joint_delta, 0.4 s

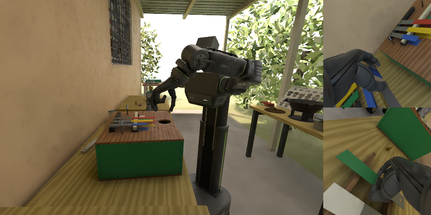R joints 90 127 -125 104 126 -53 -99, 169 -496 856, 0 0 -100, 63 78 0, 15, tips 14 19 90, 14 58 91, 5 36 57, -8 34 51, -17 33 47. L joints 110 37 -103 56 124 -67 -34, 656 225 1174, 0 0 -100, -65 76 0, 41, tips 13 -12 104, 20 -66 105, 6 -65 105, -8 -34 55, -18 -32 50. Torso joints 755. Base. Camera 1019 630 1318, -64 -73 -25, -76 65 2

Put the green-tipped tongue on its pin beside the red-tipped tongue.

R479515543521499481519497t500502499i501496498m500500500r500500500l500501499 L500500500500500500500501t500500500i500500500m499500501l500500500 B500500500
